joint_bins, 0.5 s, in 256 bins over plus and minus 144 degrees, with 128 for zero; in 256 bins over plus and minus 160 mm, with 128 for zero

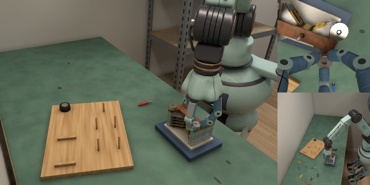R joints -23 19 105 -5 47 -44, 420 179 97, 0 0 -100, 34 94 0, 16, tips 0 -15 145, 16 5 145, -14 9 146. Torso joints 223. Base. Camera 890 457 497, -59 -62 -52, -74 67 3

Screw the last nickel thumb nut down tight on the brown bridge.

128 128 128 128 128 179 27 128 128 128 127 129 128 128 128 128 128 128 128 128
